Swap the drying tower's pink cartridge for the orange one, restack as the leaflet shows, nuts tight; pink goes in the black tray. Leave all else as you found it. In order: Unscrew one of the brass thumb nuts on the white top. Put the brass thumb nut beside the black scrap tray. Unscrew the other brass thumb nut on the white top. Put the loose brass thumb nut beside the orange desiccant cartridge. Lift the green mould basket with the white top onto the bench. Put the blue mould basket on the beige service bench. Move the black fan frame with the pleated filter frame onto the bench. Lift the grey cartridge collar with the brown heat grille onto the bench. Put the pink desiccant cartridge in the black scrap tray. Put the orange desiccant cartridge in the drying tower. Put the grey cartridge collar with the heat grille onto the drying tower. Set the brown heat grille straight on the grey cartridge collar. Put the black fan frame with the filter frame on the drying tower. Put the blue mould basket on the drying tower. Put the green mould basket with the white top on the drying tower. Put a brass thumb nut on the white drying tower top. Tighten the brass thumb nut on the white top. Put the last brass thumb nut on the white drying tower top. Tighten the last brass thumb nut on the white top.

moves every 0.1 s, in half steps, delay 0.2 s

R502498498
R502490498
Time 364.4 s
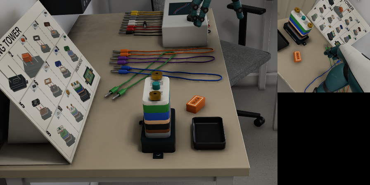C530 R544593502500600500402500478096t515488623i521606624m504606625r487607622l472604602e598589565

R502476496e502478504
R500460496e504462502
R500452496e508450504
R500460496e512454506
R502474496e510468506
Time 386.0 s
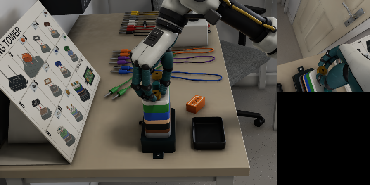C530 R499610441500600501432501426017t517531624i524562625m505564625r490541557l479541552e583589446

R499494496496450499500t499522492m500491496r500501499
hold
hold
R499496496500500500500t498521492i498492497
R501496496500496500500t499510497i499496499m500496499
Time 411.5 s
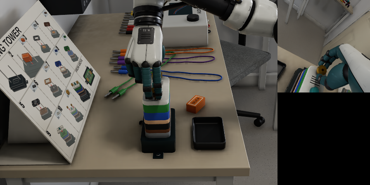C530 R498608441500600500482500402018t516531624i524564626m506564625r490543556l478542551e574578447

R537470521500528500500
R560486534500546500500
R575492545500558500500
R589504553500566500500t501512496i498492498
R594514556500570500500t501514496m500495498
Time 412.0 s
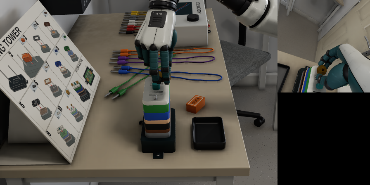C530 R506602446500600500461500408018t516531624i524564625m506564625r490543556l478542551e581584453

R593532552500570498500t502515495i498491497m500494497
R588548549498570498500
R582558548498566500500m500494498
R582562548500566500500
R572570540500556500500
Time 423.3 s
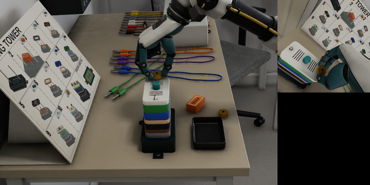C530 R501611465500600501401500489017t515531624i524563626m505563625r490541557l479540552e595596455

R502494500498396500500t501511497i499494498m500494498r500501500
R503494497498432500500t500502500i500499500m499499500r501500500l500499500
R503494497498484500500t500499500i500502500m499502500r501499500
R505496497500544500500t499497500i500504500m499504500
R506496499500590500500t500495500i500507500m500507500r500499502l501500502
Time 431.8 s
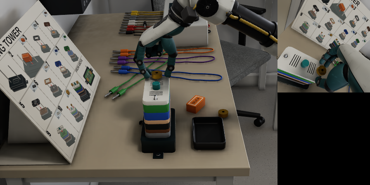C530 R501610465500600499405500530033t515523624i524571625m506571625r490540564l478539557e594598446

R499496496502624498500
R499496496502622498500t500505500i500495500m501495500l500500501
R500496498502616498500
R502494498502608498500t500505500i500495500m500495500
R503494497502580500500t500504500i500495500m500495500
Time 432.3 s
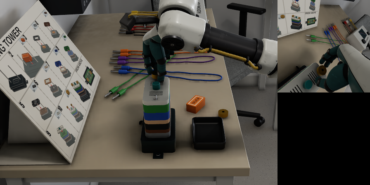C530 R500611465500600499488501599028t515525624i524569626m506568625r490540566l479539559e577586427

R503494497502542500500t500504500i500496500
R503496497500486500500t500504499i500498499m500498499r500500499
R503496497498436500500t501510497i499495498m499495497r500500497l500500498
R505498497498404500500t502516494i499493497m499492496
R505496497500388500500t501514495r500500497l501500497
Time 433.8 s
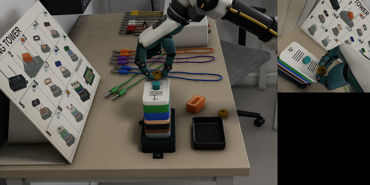C530 R501610465500600501402501481018t516531624i523564625m506564625r490540558l479540552e594593459

R502496500498392498500t500510497i499495498m500495498
R502496500498430498500t500502500i500499500m500499500r500500501l500499500
R502496498498478500500t500498500i500502500m500502500r500499501l500499501
R503496497500538500500t500497500i500504500m500504500
R504496499500586500500t499494500i500507500m500507500r500500501
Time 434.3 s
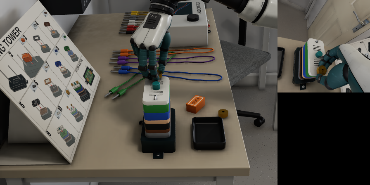C530 R500610465500600500447500415020t516529625i524564625m506564625r490541557l478541552e584581463

R505496497500612500500t499494500r500500502l500500503
R503496495500618502500t500496500i500503500r500501504
R501496494500620500500t500499500r500500504
R499498494500620500500l500500502
R499498496500620500500r500500502
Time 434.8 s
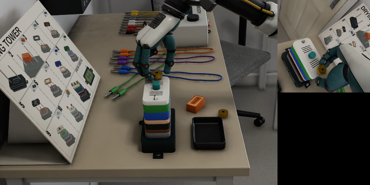C530 R501610465500600500403500476033t515523624i524571625m506571625r490541561l478540555e595595456

R501498496502622500500m501500500r500500502l500500502
R501496496502622500500r500500502
R501496496502624498500r500500502l501500502
R501496496502626498500r500500502l501499502
R499496496502624498500t500505500i500496500m500495500l501499502
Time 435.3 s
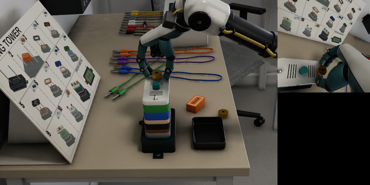C530 R501610465499600499429500571033t515523625i524571625m507571625r490540564l478540557e588596433

R499496496502616498500i500495500
R500494498502612498500t500505500i500495500m500495500
R502494500502584498500t500505500i500495500m500495500
R503494497502544500500t500502500i500498500m500498500
Rt500505498i500498499m499497498
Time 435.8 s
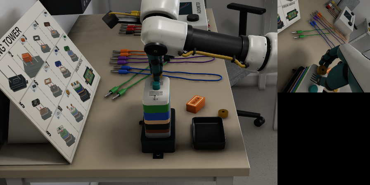C530 R500611465500600499512501599024t515528625i524566625m507567626r490540566l479539559e574583427

Rt501511496i499496498m499494497r500500497l500500497
Rt502516495i499493498m499492497
R502494498500500500500r500500497l501500497
R502494498500506500500t501514496i499492498r500500497l501501498
R502494498500502500500t500514496i499491498r500500497l501501498
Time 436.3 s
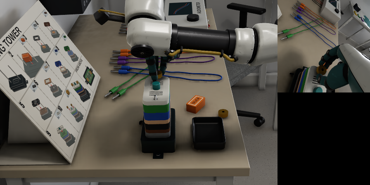C530 R500610465500600500531500595019t516531624i524565625m506564625r490540564l479539557e571578427

R502496498500466500500m500492497r500500497l500500498
R503496497498424500500r500500497l500500498
R505496497498396500500
R506496499500386500500r500501498l500501498
R504496499500380502500
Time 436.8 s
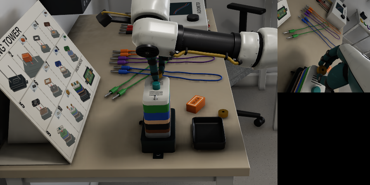C530 R500610465500600499501501600018t515531624i524564625m506564625r490540559l479540553e578587427

R504496499500378502500
R504496499500378502500r499501499l500501499
R504496499500374500500
R502496500500376500500
R502496500500380500500i498492497r500501499
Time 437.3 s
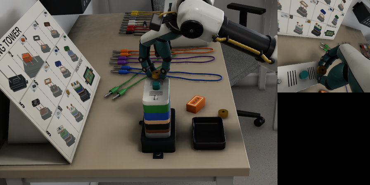C530 R501610465500600500422500563018t515531624i524564625m506564625r490541557l478541552e590598436

R502496500498380500500
R502496500498378500500
R502496500498378500500
R502496500498380500500
R502494500498404498500t500508498i499496499m500497499
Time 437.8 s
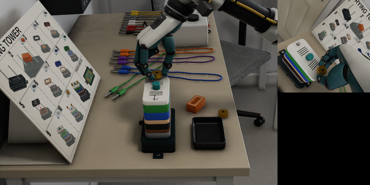C530 R501610465500600501406501465018t515531624i524564625m506564625r490542556l478542551e594593460

R502494498498442498500t500501500i500500501m500500501
R503496497498496500500t500498500i500502500m500502500
R503496497500554500500t500496500i500504500m500504500
R506498499500596500500t500495500i500506500m500506500r500499502l500499501
R503496497500614500500r500497503l500500503
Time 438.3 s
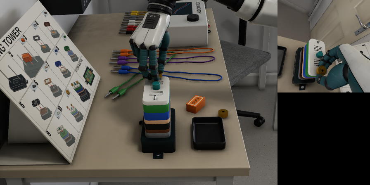C530 R500610465500600500445500416021t516528624i524565625m505565625r490542556l478542551e584581463

R503496495500622502500i500502500m501503500r500499506l500499504
R501496494500620502500r500499504
R501498494500618500500r500500503l501497504
R499498496502622500500r500500502l501498503
R500496498502622498500r500500502l501499503
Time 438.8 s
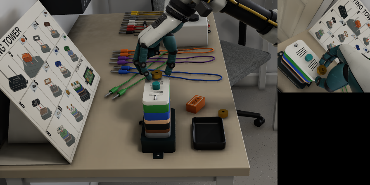C530 R501610465500600499400500492032t515523624i524570625m506571625r490540562l478541555e595596455

R501496496502622498500r500500502
R501496496502622498500r500500502
R499498496502624498500r500500502l500500501
R499496496503622497500t500505500i500495500m500495500
R500494498502618498500
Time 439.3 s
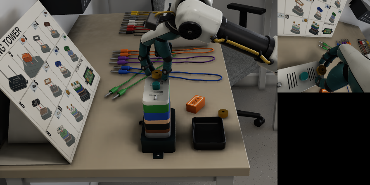C530 R501610465500600499451501587032t515523624i524570625m506571625r490540565l479539559e584593430

R502494498502606500500t500505500i500495500m500495500
R502494498502576500500t499505500i500495500m500495500
R503496497502538500500t500502500i500499500m500499500
R503496497500480500500t501507498i499497499m500497498r500500498l500500499
R503496497498432500500t502513496i499494498m499494497r500500497l501500497
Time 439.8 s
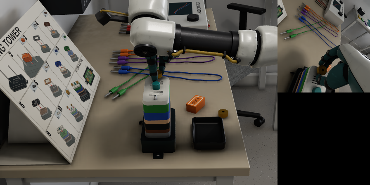C530 R500610465500600500532500595021t515529625i524565626m507566626r490540566l479539560e570577427

R505496497500400500500t502515495i499493498m499492497r500500497
R505494497500388500500t500515495i499491497m500491497r500500497l501501497
R504496499500380500500i499490497r500500497
R504496499500376500500r500500497l500500498
R504494499500376502500r500500497l500500498
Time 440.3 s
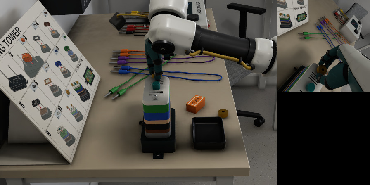C530 R501610465500600499467501594018t517532624i524565625m506564625r490540562l479539556e584593430

R504494499500376502500
R502494500500376502500r500501497l500501498
R502496500500378500500
R502496500498380500500
R502496500498378500500r499501499l500501499
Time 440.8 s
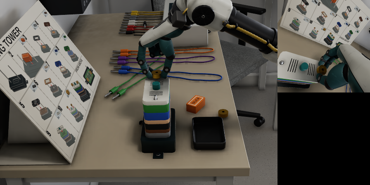C530 R501610465500600501404500529017t516531624i524564625m506564625r490540559l479540553e594598445

R502494500498378500500
R502494500498380498500
R502494498498398498500t500509498i499495499m500495499
R502494498498432500500t500502500i500499500m500499500
R503494497498484500500t500498500i500502500m500502500
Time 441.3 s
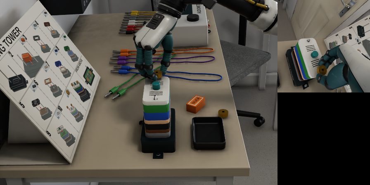C530 R501610465500600501432501427018t516531624i524563625m506564625r490541557l478541552e586583463

R504496499500544500500t500497500i500504500m500504500
R504496499500590500500t500495500i500506500m500506500r500499502l500499501
R505498497500614500500t499495500m500505500r501498503l500500503
R503496493500620502500r500499506l501498505
R501496494500620502500i499501500r500500504l500499503
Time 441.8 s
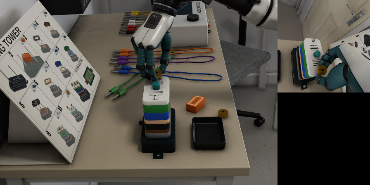C530 R501610466501600500419501442028t516526624i524569625m507569625r490541558l478541552e593590463

R499496494500618500500r500500503
R499498496500620500500r500500502l500500502
R501498496502622498500r500500502
R501498496502622498500r500500502
R501496496502624498500r500500502l501500502
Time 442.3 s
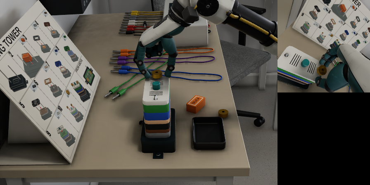C530 R501610465499600499408500538032t515523624i524570625m507571625r490540564l478540557e592598441

R499496496503624497500
R499496496503622497500t500505500i500495500m500495500
R500496498502618498500
R502494498502612500500t500505500i500495500m500495500
R502492498502582500500t500504500i500495500m500495500
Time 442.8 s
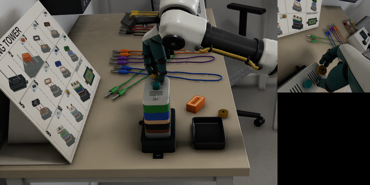C530 R500610465500600499476501597030t515524624i524569625m507570625r490540566l479539559e581590428

R503494497502546500500t500502500i500498500m500498500
R503496497500492500500t500504499i500498499m500497499
R503496497498440500500t501511497i499495498m499495497r500500497l500500497
R505496497500404500500t502516495i499492498m499492497
R505496497500388500500t501510497i499494499m500495498r500500497
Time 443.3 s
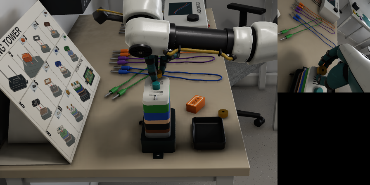C530 R500610465500600500525500597020t515529624i524564625m507565626r490540566l479539559e573581427

R504496499500382500500t499510497i499494498m500495498r500500497l501501498
R504496499500376500500t498511497i498492498m500494498r500500497l501501498
R504496499500376502500t499513496i498492497m500493497r500500497l500501498
R504496499500376502500t499513496r500500497l500500498
R504496499500378502500l500500498
